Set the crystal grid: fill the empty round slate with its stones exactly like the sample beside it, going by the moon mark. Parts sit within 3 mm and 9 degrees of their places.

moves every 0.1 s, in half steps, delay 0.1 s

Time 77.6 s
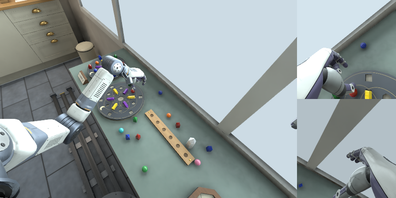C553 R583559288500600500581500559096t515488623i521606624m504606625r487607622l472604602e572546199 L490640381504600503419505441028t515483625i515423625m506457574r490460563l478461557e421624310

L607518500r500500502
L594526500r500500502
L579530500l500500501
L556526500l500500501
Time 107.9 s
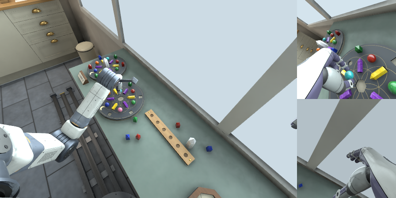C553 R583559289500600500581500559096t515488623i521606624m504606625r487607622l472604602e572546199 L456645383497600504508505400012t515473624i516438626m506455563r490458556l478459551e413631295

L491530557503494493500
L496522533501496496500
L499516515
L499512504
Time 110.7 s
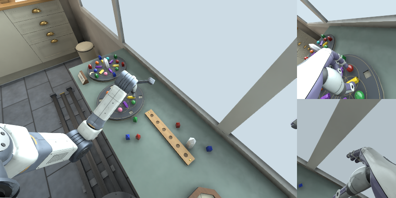C553 R583559288500600500581500559096t515488623i521606624m504606625r487607622l472604602e572546199 L485642366499600506511506401024t515480624i516426626m506456574r490460565l479462559e429633292

L603500420e545498496
L601502421e548496493
L601502421
L603500420
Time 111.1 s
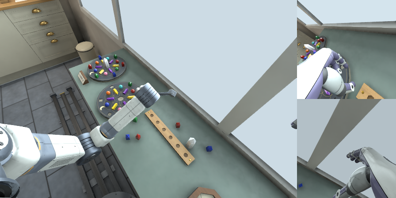C553 R583559289500600500581500559096t515488623i521606624m504606625r487607622l472604602e572546199 L503642352499600506511506401024t515480624i516426626m506456574r490459566l479461559e440632289

L603500421
L603500421501500498500
L598502422e569486471
L587506430e552484492
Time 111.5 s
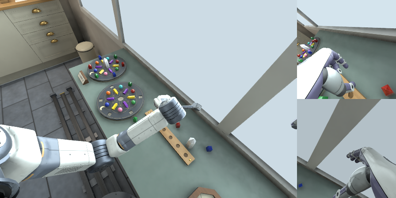C553 R583559288500600500581500559096t515488623i521606624m504606625r487607622l472604602e572546199 L523642336499600507511507401024t515480624i516426626m506456574r490459566l479461559e455630282

L573510442500502500500e538482512
L549512461e522484521
L531512475e515490512
L514508490
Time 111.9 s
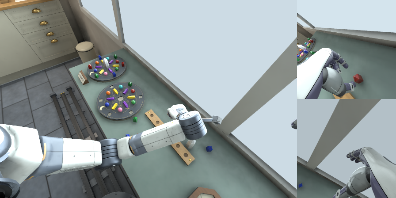C553 R583559288500600500581500559096t515488623i521606624m504606625r487607622l472604602e572546199 L535644327499600507510507401024t515480624i516426626m506456574r490459566l479461559e461627285

hold
hold
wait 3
L497498501
hold
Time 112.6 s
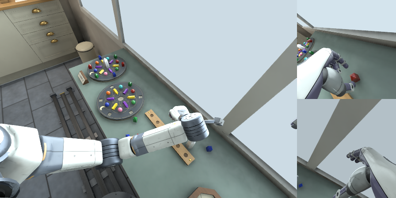C553 R583559288500600500581500559096t515488623i521606624m504606625r487607622l472604602e572546199 L535644326499600507510507401024t515480624i516426626m506456574r490459566l479461559e461627285

hold
hold
L501518498500498500500t500495500i500506500
L501534498
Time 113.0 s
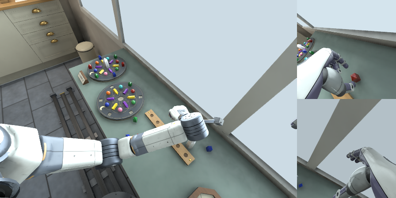C553 R583559288500600500581500559096t515488623i521606624m504606625r487607622l472604602e572546199 L535645326499600507511507401023t515480624i516427626m506456574r490459566l479461559e461627285

L501538498500498500500
L500528500t500496500i500506500
L500518500t500496500i500506500
L500510500i500506500
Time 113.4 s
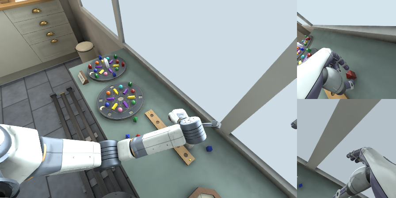C553 R583559288500600500581500559096t515488623i521606624m504606625r487607622l472604602e572546199 L535651326499600507511507401014t515474624i516435626m506456574r490459566l479461559e460629283

L500504500t500496500i500506500
Lt499496500i500506500
Lt499496500i500507500
Lt500496500
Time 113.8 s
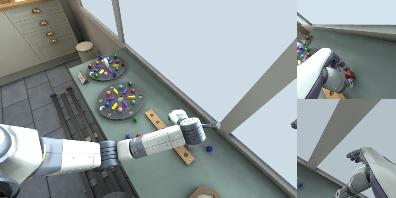C553 R583559288500600500581500559096t515488623i521606624m504606625r487607622l472604602e572546199 L535652326499600507511507401007t515470625i516441626m506456574r490459566l479461559e459629283

Lt501497499i501505498
Lt501494498i501507497m500500497r500500498l500500498
Lr500500497
L496494505t500491498i501508498m500500497l501500497
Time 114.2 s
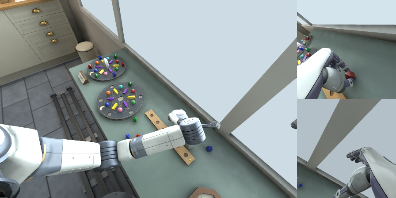C553 R583559288500600500581500559096t515488623i521606624m504606625r487607622l472604602e572546199 L535652326499600507511507401006t515470624i516442626m506456572r490459564l478461558e459629283

L487484512t500492498m500500497r500500497
L470472529m500500497r500500497l501499498
L451462545
L428458565m500500497r500499498l500499498e453504544
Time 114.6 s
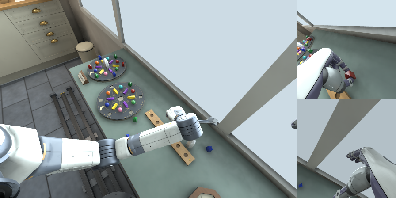C553 R583559288500600500581500559096t515488623i521606624m504606625r487607622l472604602e572546199 L528645333500600507511507401006t515470624i516442626m507456569r490459561l479460555e456629286

L411462582e438504551
L401472591e427502551
L398486594
L398498594
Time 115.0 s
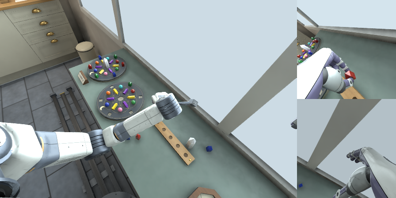C553 R583559289500600500581500559096t515488623i521606624m504606625r487607622l472604602e572546199 L511641349500600507511507401006t515470624i516442626m507456567r490459560l479459554e442630296

L399504592500502500500
L405510586
L417518577e429492524
L437522557
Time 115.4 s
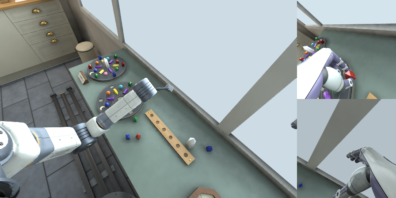C553 R583559288500600500581500559096t515488623i521606624m504606625r487607622l472604602e572546199 L490644368500600506510506401006t515470624i516442626m507456567r490459560l479459554e427629301

L457520539
L478514519
L493506508502500501500
hold
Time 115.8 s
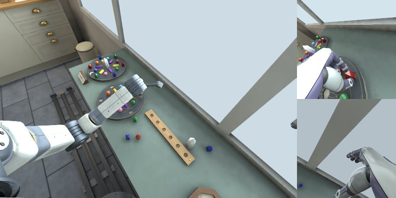C553 R583559288500600500581500559096t515488623i521606624m504606625r487607622l472604602e572546199 L486646372500600507510507401006t515470624i516442626m507456567r490459560l479459554e422628302

hold
Lt502492499m500500499r500499499
hold
hold
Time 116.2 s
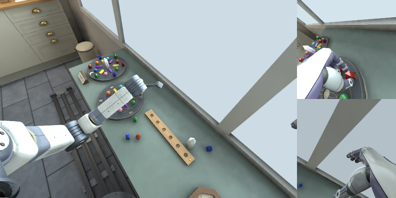C553 R583559288500600500581500559096t515488623i521606624m504606625r487607622l472604602e572546199 L486646372500600507510507401006t515470625i516442626m507456566r490458559l479459554e422628302

hold
L501500498
hold
hold
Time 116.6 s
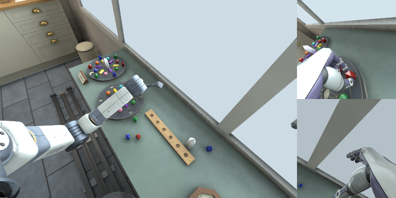C553 R583559288500600500581500559096t515488623i521606624m504606625r487607622l472604602e572546199 L486646371500600507510507401006t516470625i516442626m507456566r490458559l479459554e422628302

hold
L499500504496502500500
L498500506493502502500
L500500506
L501504503
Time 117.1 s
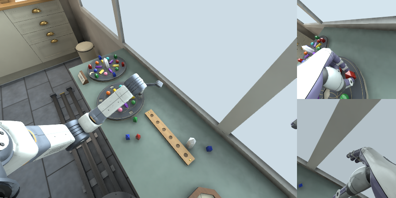C553 R583559288500600500581500559096t515488623i521606624m504606625r487607622l472604602e572546199 L486646372499600504509504401006t516470625i516442626m507456566r490458559l479459554e423628303

L500506500
L498508499
L500506500
L500506500
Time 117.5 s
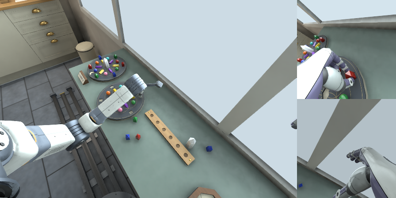C553 R583559288500600500581500559096t515488623i521606624m504606625r487607622l472604602e572546199 L486647372499600504509504401006t516470625i516442626m507456566r490458559l479459554e422628303

L500506500
hold
L500502500
Lt500492498
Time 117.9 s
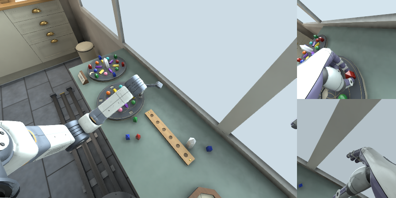C553 R583559288500600500581500559096t515488623i521606624m504606625r487607622l472604602e572546199 L486648372499600504509504401006t516470625i516442626m507456566r490458559l479459554e422628303

hold
hold
Lt500496499i501504499
L500498500t501500500i500501500
